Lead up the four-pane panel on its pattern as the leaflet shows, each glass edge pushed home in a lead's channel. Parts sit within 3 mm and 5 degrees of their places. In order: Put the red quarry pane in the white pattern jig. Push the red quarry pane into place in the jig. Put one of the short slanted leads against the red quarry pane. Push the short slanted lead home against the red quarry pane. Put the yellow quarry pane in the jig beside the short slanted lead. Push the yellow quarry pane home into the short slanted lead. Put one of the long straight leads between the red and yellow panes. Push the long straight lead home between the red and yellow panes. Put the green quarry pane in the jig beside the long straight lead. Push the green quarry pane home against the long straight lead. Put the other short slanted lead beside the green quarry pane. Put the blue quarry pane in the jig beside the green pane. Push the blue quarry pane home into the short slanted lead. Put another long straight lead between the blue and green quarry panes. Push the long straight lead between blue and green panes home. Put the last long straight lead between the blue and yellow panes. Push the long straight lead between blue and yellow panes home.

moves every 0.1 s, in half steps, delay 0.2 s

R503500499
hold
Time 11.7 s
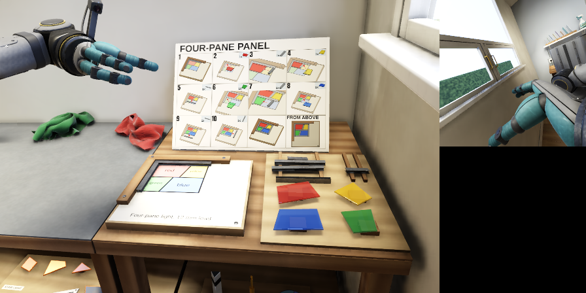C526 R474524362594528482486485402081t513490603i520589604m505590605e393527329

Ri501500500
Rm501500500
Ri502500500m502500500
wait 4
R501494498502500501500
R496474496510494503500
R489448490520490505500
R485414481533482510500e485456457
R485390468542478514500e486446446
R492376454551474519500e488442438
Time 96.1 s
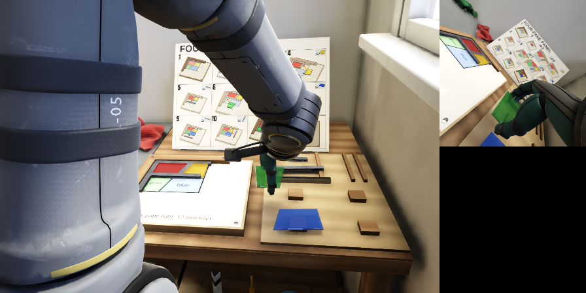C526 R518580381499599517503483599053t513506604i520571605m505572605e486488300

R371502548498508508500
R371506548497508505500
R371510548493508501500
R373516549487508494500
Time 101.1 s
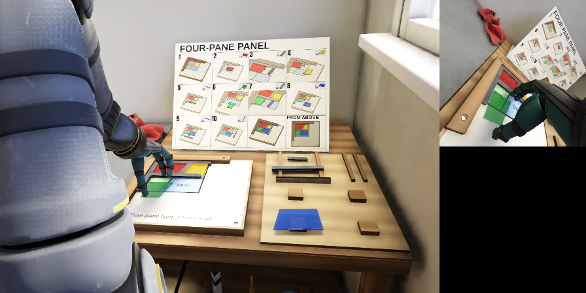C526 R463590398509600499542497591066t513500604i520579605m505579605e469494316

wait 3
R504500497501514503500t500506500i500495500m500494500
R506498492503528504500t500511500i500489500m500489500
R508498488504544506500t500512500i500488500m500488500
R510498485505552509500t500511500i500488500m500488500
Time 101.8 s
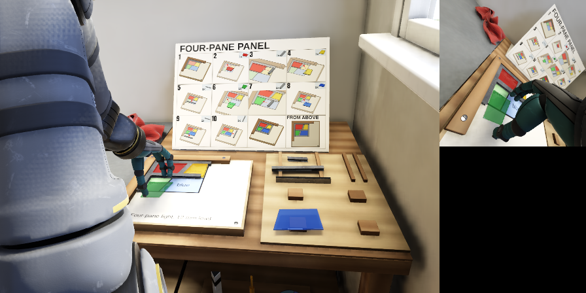C526 R463590398509600499546497589061t513502605i520576605m505576605e469494316

R510502485505556509500t500501500i500499500m500499500
R510504485505554509500t500508499i499496499m500496499
R509508487503548508500t499500500i500497500m500498500
R507512490502540505500t500504500i500495500m500495500
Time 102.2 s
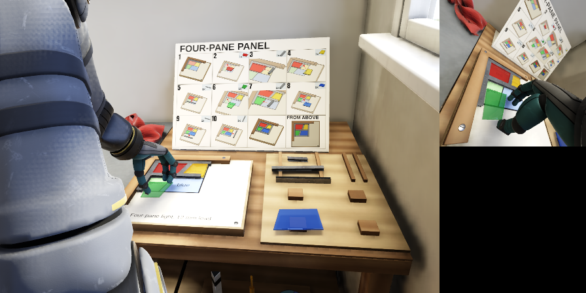C526 R465590396504600500569498572040t513512605i520565605m505565605e468495317

R508518493500528504500t500504500i500499500m500498500
R505522498499518502500t501517497i499493499m500493498
R505518507t500501500i500499500m500499500
R506510519500504500500t501509498i500494499m500494499
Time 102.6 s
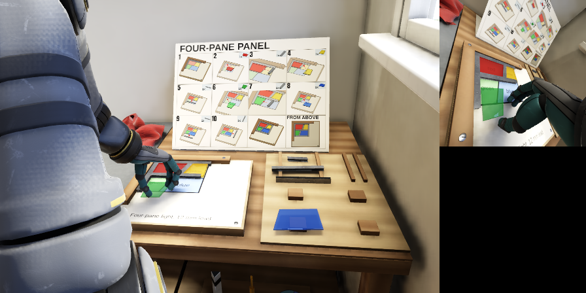C526 R465593394500600500583500556031t513517604i520562605m505561605e466496319

R508502529500504500500t500494501i501502500m500502501
R508500533t500495501
R508500533500504500500i500503501
R506500529
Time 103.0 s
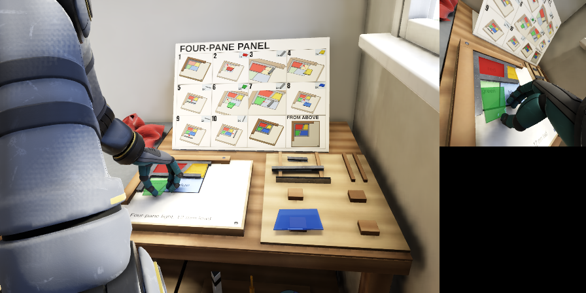C526 R466594397500600500585500553023t513523604i520558605m505558605e465498322

R497500519t500498500
R487500509
R480500504
R479500501
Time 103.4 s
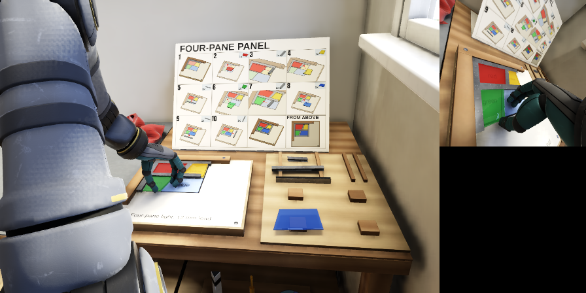C526 R466594401500600500586500551030t512518604i520560605m505560605e465501325

R487500505
R494498508t501501500
hold
R502500505
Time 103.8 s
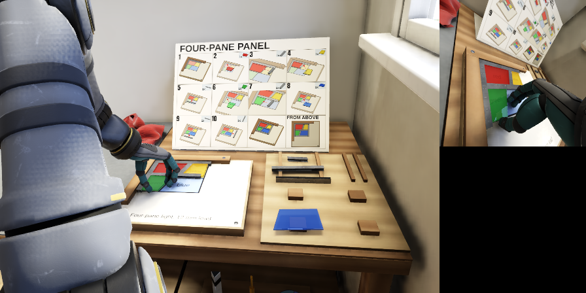C526 R463594402500600500586500551030t512517604i520560606m505560605e464501326

hold
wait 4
R504496497t501498500i501502499m500503500
R507490495
R517470497504500502500t501497500i501503499
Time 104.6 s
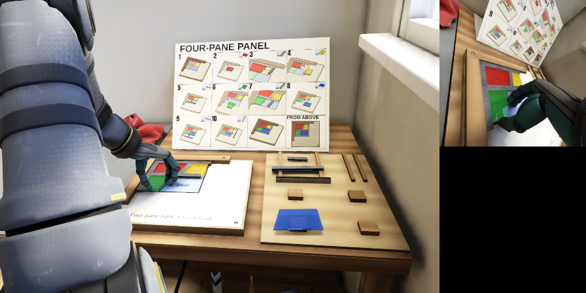C526 R463594402500600500586500551030t512518604i520561606m505560605e464502327

R530450503509496500500t500499500i500501500
R560438514518488500500
R591436523526476497500
R617446529528468494500
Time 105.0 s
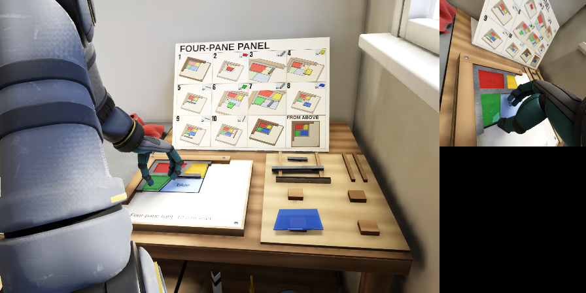C526 R466589402500600503585499552035t513515604i521563605m505563605e465500324

R631456533524462492500
R636468536514460489500
R639478540506458487500
R641484540503456486500
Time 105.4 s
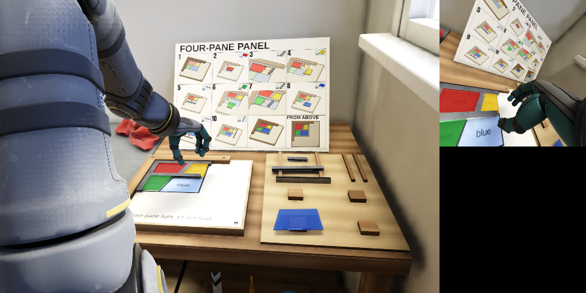C526 R485581408501598517574488566035t513515604i520563605m505563605e471494317

R642490541501456485500
R642498541499454484500
R642502541499456484500
R640508542499456484500
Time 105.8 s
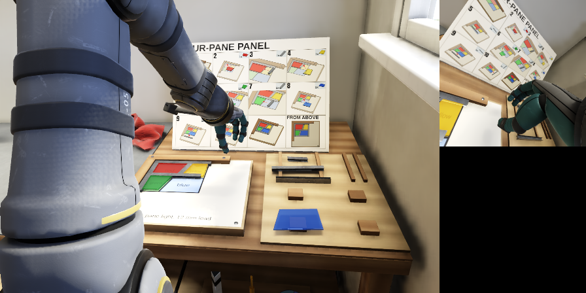C526 R507578415504598519555482582035t513515604i520563605m505563605e479494318

R634512540500458487500
R621516535501464489500
R606518530502470492500
R579522521501480494500
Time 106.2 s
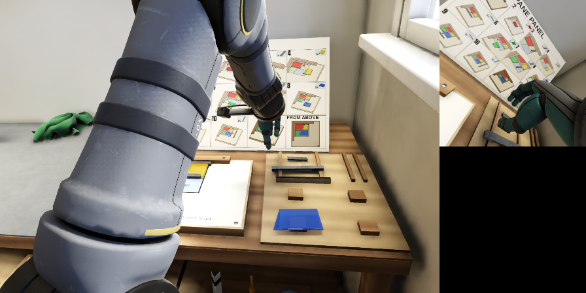C526 R529581422508598519531480593035t513515604i520563605m505563605e500501322

R554528513502486496500
R528522507
R512514504
hold
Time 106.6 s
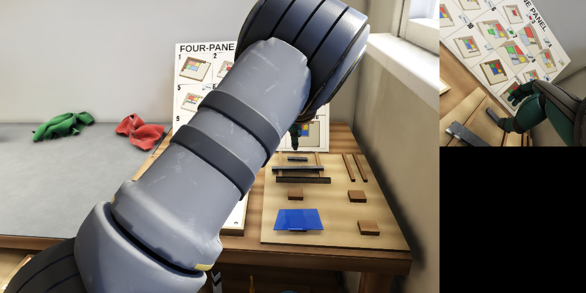C526 R542585426509598520519478596035t513515604i520563605m505563605e519513320

hold
hold
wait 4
Rt499497501i499504502m500496499
Rt499490501i497513502m499484489
